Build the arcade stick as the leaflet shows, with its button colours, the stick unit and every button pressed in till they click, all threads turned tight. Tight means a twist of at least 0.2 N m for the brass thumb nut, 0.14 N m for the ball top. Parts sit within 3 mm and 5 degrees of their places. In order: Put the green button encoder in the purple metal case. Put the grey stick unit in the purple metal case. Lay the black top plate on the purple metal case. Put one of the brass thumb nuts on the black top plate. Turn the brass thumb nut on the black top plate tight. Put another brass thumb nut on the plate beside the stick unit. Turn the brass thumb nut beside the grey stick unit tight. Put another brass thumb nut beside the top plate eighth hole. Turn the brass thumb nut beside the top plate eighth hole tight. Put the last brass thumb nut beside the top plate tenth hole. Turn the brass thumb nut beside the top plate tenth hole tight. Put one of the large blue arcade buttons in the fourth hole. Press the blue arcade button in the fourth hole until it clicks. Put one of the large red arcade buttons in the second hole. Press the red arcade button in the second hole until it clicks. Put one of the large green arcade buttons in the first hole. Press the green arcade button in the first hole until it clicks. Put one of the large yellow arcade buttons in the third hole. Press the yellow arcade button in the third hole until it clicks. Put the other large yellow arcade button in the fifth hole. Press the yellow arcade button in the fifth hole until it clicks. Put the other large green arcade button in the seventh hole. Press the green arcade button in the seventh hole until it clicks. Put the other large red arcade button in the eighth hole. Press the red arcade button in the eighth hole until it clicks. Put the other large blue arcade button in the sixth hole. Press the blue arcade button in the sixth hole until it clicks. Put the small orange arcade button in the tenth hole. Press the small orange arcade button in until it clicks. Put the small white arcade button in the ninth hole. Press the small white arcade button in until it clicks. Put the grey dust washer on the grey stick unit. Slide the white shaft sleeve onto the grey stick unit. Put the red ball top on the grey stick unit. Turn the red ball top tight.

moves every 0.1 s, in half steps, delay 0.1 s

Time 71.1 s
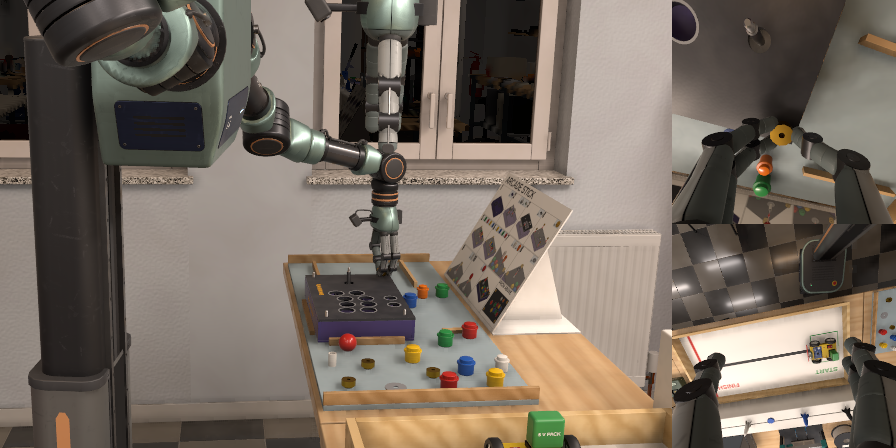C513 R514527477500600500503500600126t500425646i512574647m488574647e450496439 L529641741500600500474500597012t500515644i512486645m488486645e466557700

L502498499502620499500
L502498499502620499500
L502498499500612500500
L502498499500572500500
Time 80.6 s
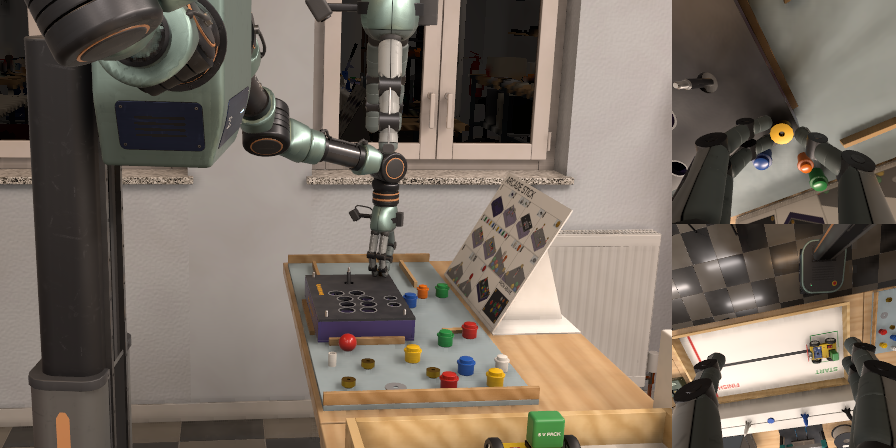C513 R514527477500600500503500600126t500425646i512574647m488574647e450497439 L530641741500600501529499596024t500521645i512478647m488481646e466557700

L495498498500380500500t500502500m500497500
L496498497499378498500
L496498497499378498500t500502501m500498501
L496498497500378500500
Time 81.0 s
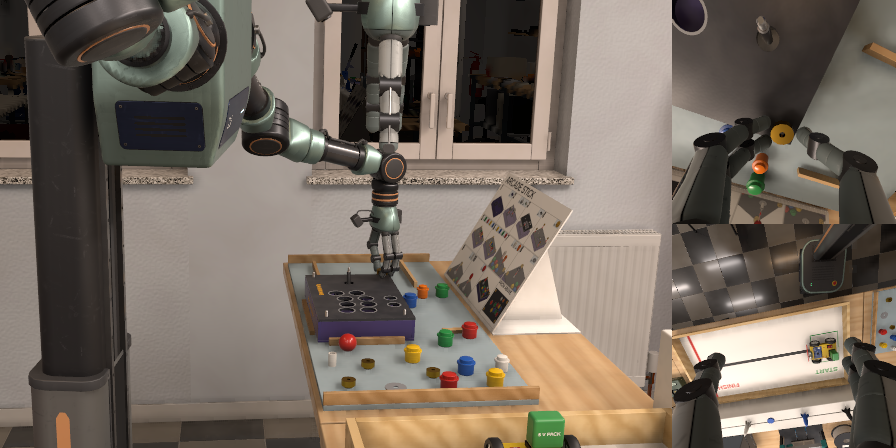C513 R514527477500600500503500600126t500425646i512574647m488574647e450497439 L529641741500600500447500585028t500523645i512477647m488479646e465557701

L496498497500378500500
L496498497502378499500m500499500
L497498499502378499500
L499498498499380498500
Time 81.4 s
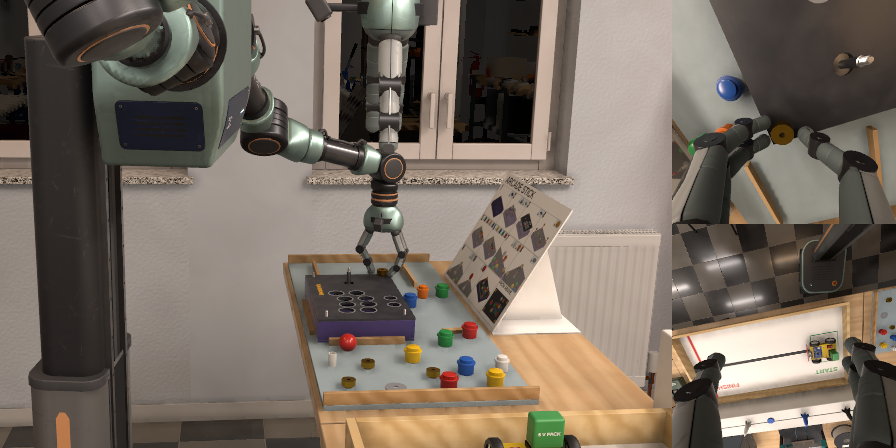C513 R514527477500600500503500600126t500425646i512574647m488574647e450497439 L529641741500600501401500516030t500524646i512477647m488477647e465557701

L501498497499378498500
L499498498500378500500
L499498498500378500500
L499498498499378498500
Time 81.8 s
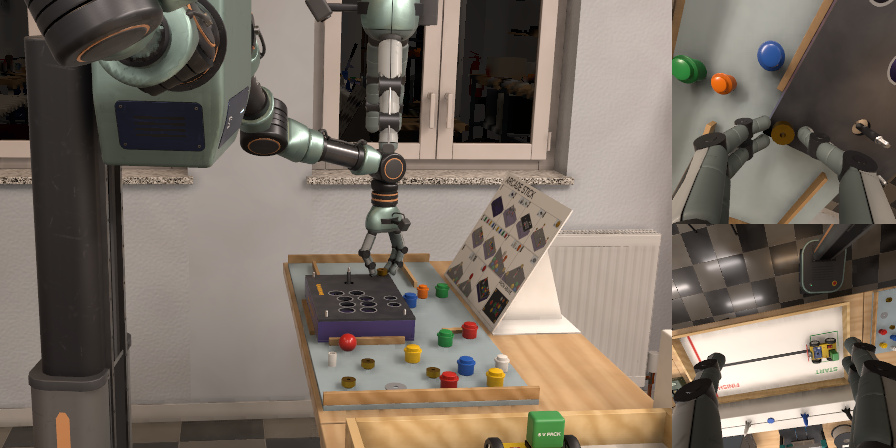C513 R514527477500600500503500600126t500425646i512574647m488574647e450497439 L529641740500600500423500436030t500524646i512477647m488477647e465557701

L499498498501380497500
L499498498500378500500
L500498500500378500500
L502498499500380500500
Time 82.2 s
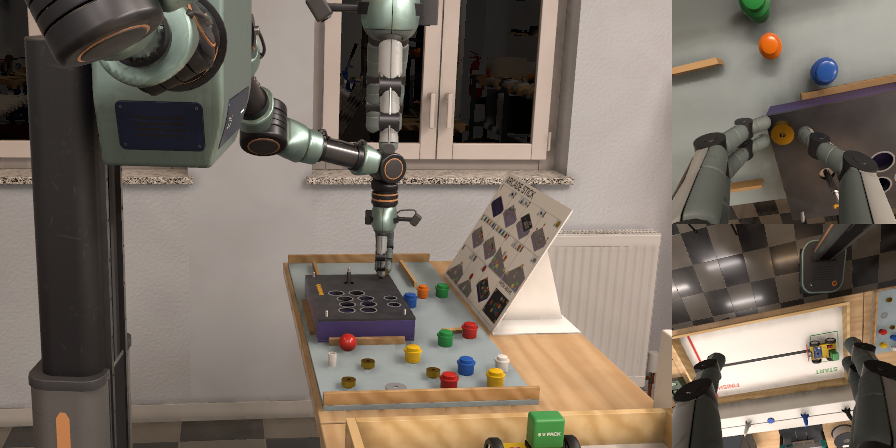C513 R514527477500600500503500600126t500425646i512574647m488574647e450497439 L529641740500600500498500400030t500524646i512477647m488477647e465557701

L500498500500380500500
L500498500500378500500
L498498501502378499500
L498498501502380499500
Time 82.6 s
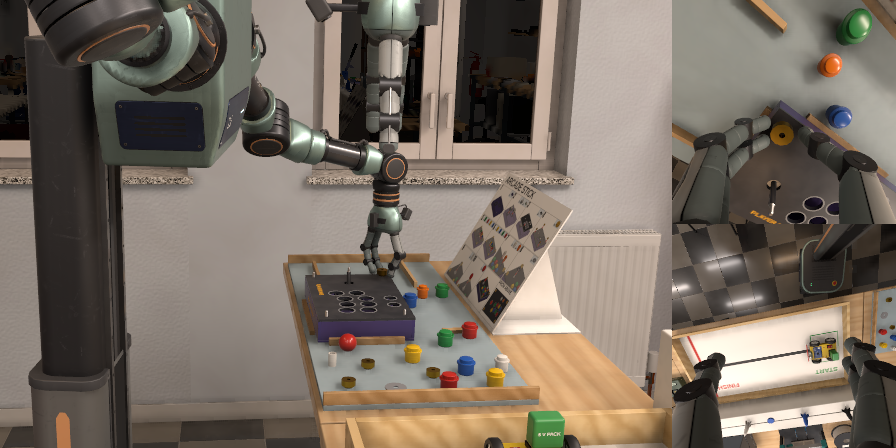C513 R514527477500600500503500600126t500425646i512574647m488574647e450497439 L530641740500600500574500433030t500524646i512477647m488477647e466557700

L498498501499380498500
L498498501499380498500
L498498501500414500500
L498498501500458500500
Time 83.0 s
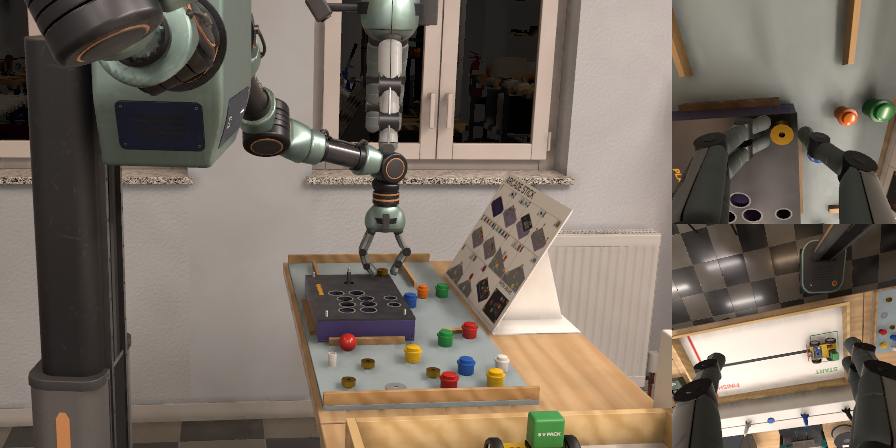C513 R514527477500600500503500600126t500425646i512574647m488574647e450497439 L530641741500600500599500511030t500524646i512477647m488477647e466557700

L499498498500490500500
hold
L497498499
Lt500498500i500502500m500502500
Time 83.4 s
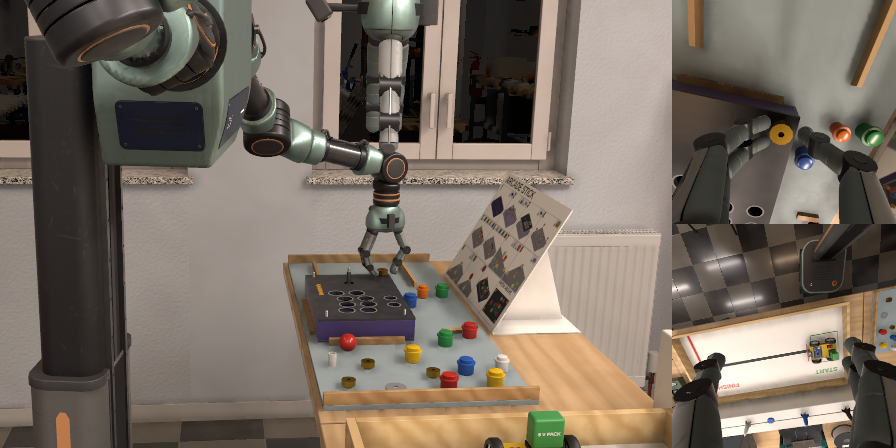C513 R514527477500600500503500600126t500425646i512574647m488574647e450497439 L530641741500600500596500529030t500524646i512477647m488477647e466557700

L497498499500504500500t500495500i500506500m500505500
L497498499500506500500t500495500
L497498499500508500500t500495500i500505500m500505500
L497498499500512500500t500498499i500502499m500501499
L499498498500542500500t500488495i500509496m500509497
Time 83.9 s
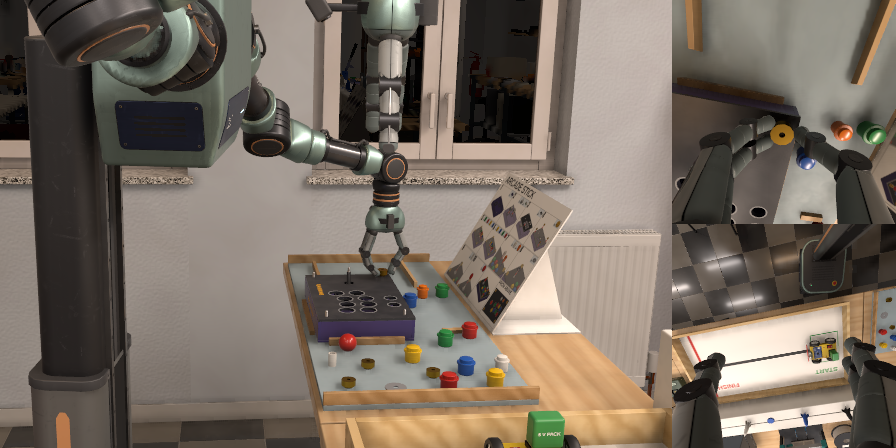C513 R514527477500600500503500600126t500425646i512574647m488574647e450497439 L530641741500600500597500526020t500519646i512482647m488481647e466557700

L499498498500584500500t500478490i500517493m500516494
L498498496500612500500t500481491i500515494m500514495
L497496495500620500500t500480491i500516494m500515494
L495496496499622498500t500477489i500518493m500518493
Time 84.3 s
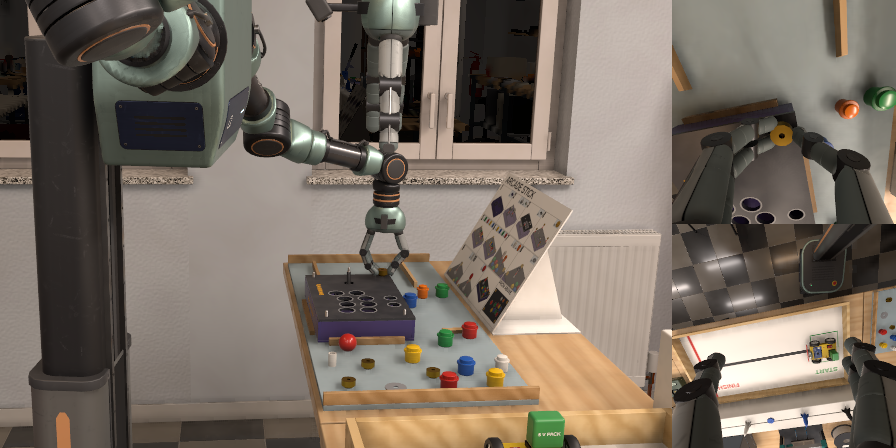C513 R514527477500600500503500600126t500425646i512574647m488574647e450497439 L530641741500600500597500477015t500516645i512485646m488483646e466557700

L495496496499624498500t500476488i500519492m500520492
L494496497500620500500
L495496498502620499500t500477489m500518493
L495496498500622500500t500478489i500517493m500517493
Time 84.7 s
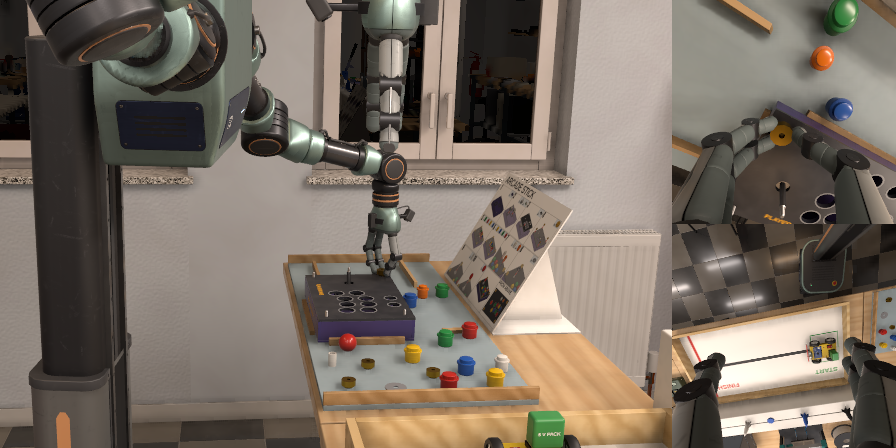C513 R514527477500600500503500600126t500425646i512574647m488574647e450497439 L530641740500600500546500411015t500516644i512485646m488484646e465557701

L495496498500624500500t500479489
L495496498500622500500t500480490i500516494m500516494
L494496501500622500500
L494496501500622500500
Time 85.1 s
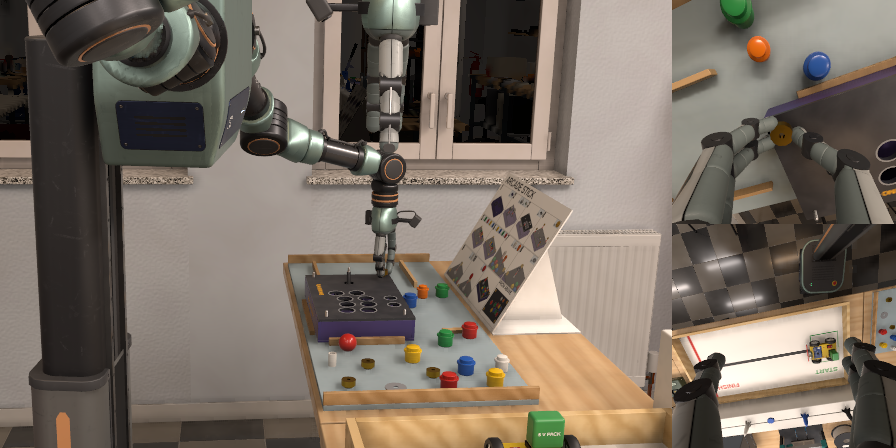C513 R514527477500600500503500600126t500425646i512574647m488574647e450497439 L529641740500600500463500407015t500516644i512485646m488483646e464557701

L495496503500624500500
L496496502500622500500
L496498502500620500500
L497498504500622500500
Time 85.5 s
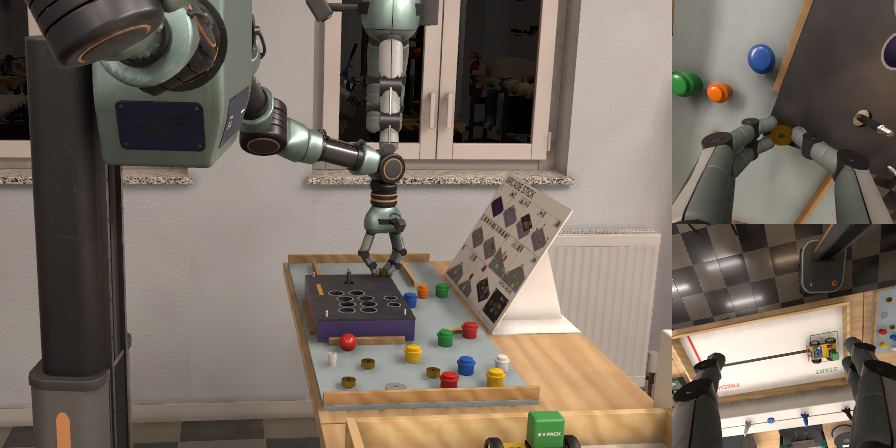C513 R514527477500600500503500600126t500425646i512574647m488574647e450497439 L529641740500600500406500466015t500516644i512485646m488483646e464557701

L497496504500622500500
L499496503500622500500t500481491i500516494
L499498503500620500500
L501498502502622499500i500515494m500516494
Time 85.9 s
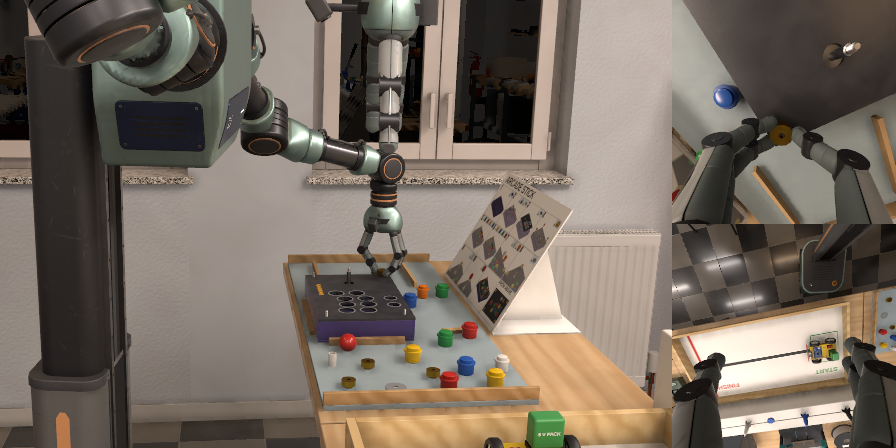C513 R514527477500600500502500600126t500425646i512574647m488574647e450497439 L529641741500600499413500549015t500516644i512485646m488483646e465557701

L501498502502624499500
L501498502503624501500
L500498500501624502500
L502498499500620500500
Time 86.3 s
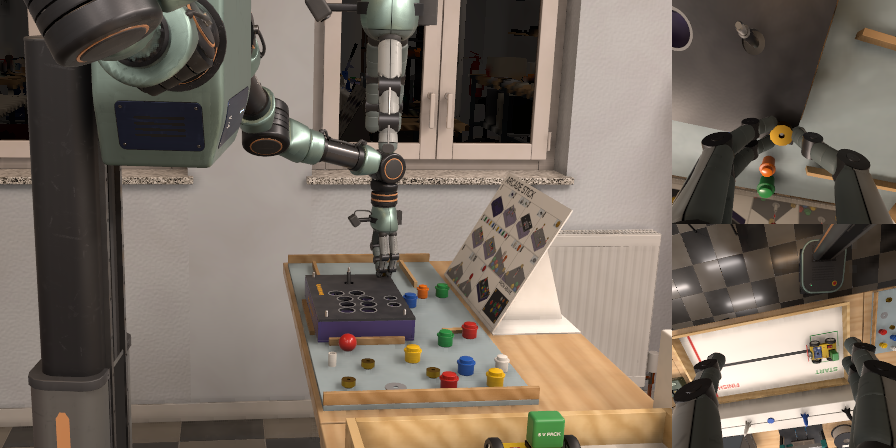C513 R514527477500600500502500600126t500425646i512574647m488574647e450497439 L529641741500600500480500598015t500516644i512485646m488483646e466557700

L502498499500620500500
L501498497500622500500
L501498497502602499500
L499498498500556500500
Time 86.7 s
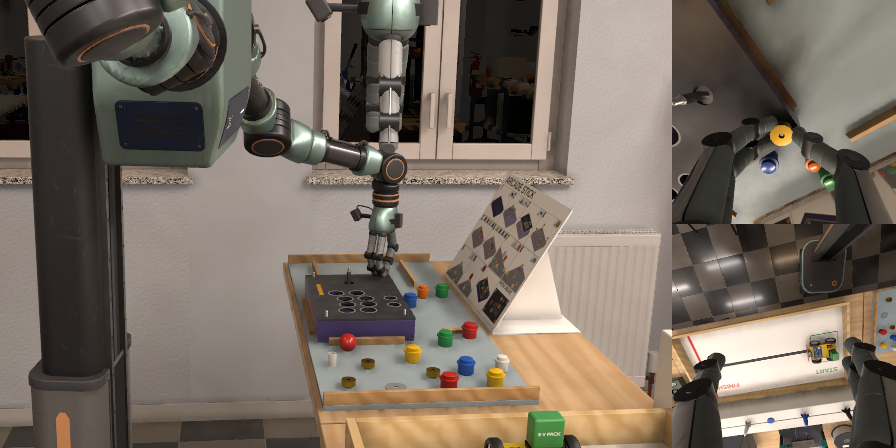C513 R514527477500600500503500600126t500425646i512574647m488574647e450497439 L530641741500600500560500580015t500516644i512485646m488483646e466557700

L499496498500518500500
hold
hold
L497496499501496497500t500490496i500509497m500509497
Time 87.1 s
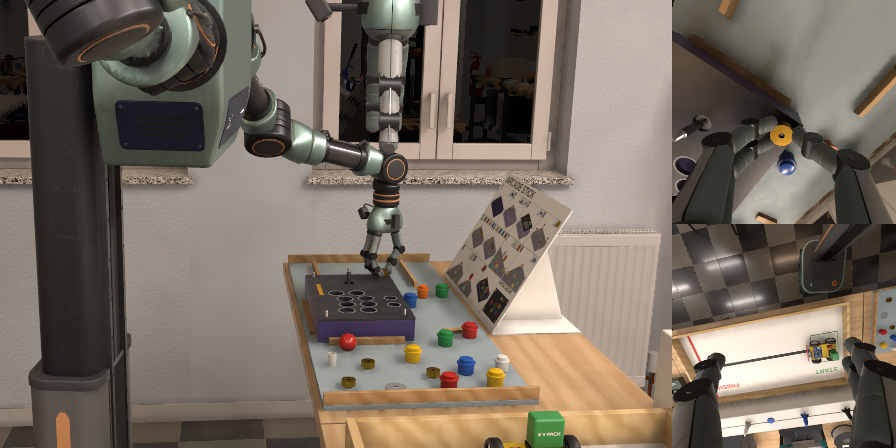C513 R514527477500600500503500600126t500425646i512574647m488574647e450497439 L530641741499600500578500562015t500516644i512485646m488483646e467557700

L497496499499492498500t500499500i500501500m500501500
L497496499500490500500t500501500i500499500m500499500
L499498498500482500500t500502500i500497500m500497500
L499498498500446500500t500503500i500496500m500497500
